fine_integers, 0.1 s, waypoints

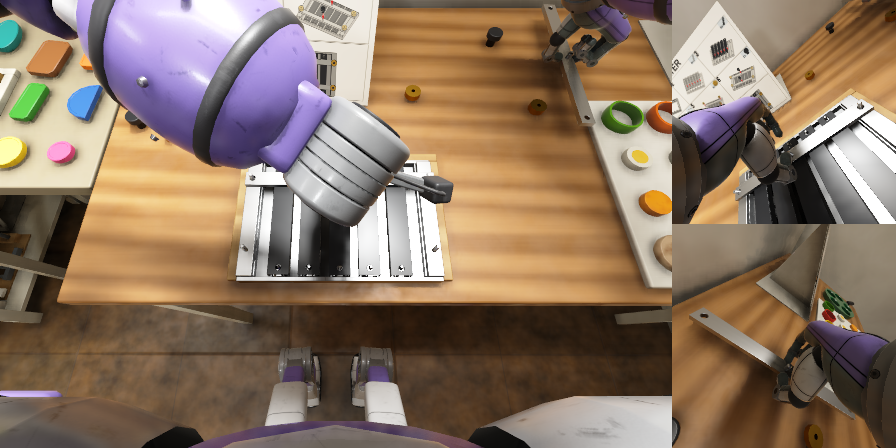R 598 -410 27, 0 0 -100, -2 -100 0, 8, tips 18 30 106, 18 63 108, 6 44 63, -10 42 56. L 364 -12 57, 5 7 -100, -100 4 -5, 16, tips 17 -25 106, 17 -69 108, 6 -43 74, -10 -40 66. Base. Head 0 69. Camera 132 0 435, 36 0 -93, 0 -100 0
59825,-40976,2675,-31407,282,-31,841,1779,3014,10646,1770,6281,10795,616,4428,6304,-996,4191,5622,36411,-1221,5720,-21194,22014,248,1624,1682,-2484,10616,1695,-6901,10782,648,-4316,7382,-980,-4003,6610,0,0,0,-11,12003

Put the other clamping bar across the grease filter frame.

59821,-40974,4775,-31426,143,-49,0,1853,4138,10078,1988,5065,10183,616,4446,6266,-991,4125,5658,36409,-1218,7220,-21124,22156,196,1651,1683,-2444,10627,1661,-6919,10785,649,-4319,7396,-982,-3979,6614,31,-19,0,-25,11928
